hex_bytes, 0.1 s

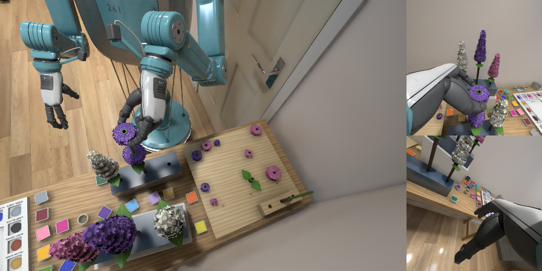R -387 590 363, 0 100 0, -7 0 -100, 96, tips 15 -12 123, 21 106 124, 4 106 125. L -126 394 196, -61 71 -36, -51 0 86, 27, tips 15 -17 124, 15 -74 125, 6 -45 63. Base. Camera 761, 9 89 44, 100 -10 0

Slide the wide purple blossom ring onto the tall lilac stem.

8008008008008008000008008008008008008008008008007E27FD82E800800800E01800800800800800800800800800800800800
